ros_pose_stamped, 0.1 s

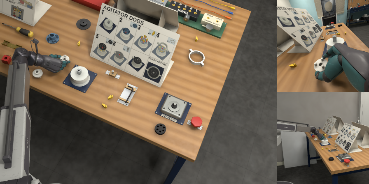R 692 414 31, 77 4 -64, 5 -100 0, 24, tips 15 14 122, 16 73 123, 6 34 81, -8 30 74, -17 31 65. Camera 64 -391 1377, 45 25 -86, 58 -81 7
pose: {position: {x: 0.6919, y: 0.4136, z: 0.0313}, orientation: {x: -0.906, y: -0.023, z: -0.423, w: 0.012}}
gripper: {position: 0.0238}
thumb: {thumb_x: 0.0152, thumb_y: 0.0144, thumb_z: 0.1222}
index: {index_x: 0.0159, index_y: 0.0729, index_z: 0.1231}
middle: {middle_x: 0.0063, middle_y: 0.0336, middle_z: 0.0810}
ring: {ring_x: -0.0083, ring_y: 0.0302, ring_z: 0.0737}
little: {little_x: -0.0168, little_y: 0.0309, little_z: 0.0646}

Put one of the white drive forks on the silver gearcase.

pose: {position: {x: 0.6935, y: 0.4046, z: 0.0738}, orientation: {x: -0.907, y: -0.025, z: -0.421, w: 0.013}}
gripper: {position: 0.0088}
thumb: {thumb_x: 0.0163, thumb_y: 0.0327, thumb_z: 0.1190}
index: {index_x: 0.0172, index_y: 0.0562, index_z: 0.1201}
middle: {middle_x: 0.0068, middle_y: 0.0326, middle_z: 0.0770}
ring: {ring_x: -0.0083, ring_y: 0.0292, ring_z: 0.0697}
little: {little_x: -0.0157, little_y: 0.0303, little_z: 0.0606}
